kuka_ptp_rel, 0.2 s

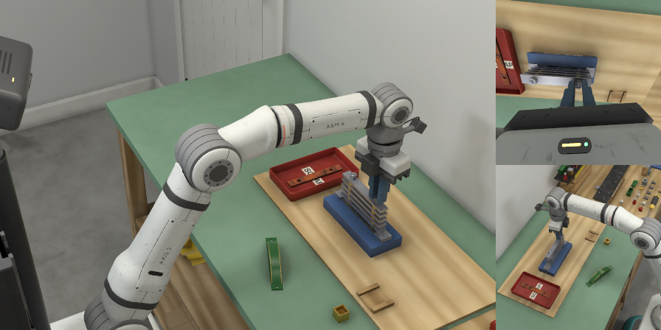R joints 3 25 70 0 85 168, 634 -28 133, 0 0 -100, 17 -99 0, 13. Torso joints 294. Base. Camera -149 -980 1154, 36 70 -62, 89 -46 -1

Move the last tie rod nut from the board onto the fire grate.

PTP_REL {A1 -0.01, A2 -0.09, A3 0.10, A4 -0.01, A5 -0.06, A6 0.02}
GRIP(28.0)
